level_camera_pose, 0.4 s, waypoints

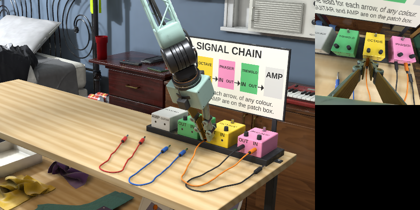R 172 568 1537, 32 86 39, 77 0 -64, 12. Camera 640, 0 29 96, 100 -1 0
R543642634532586539577500436012

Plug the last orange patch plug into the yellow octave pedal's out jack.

R544642636533586540577500436000
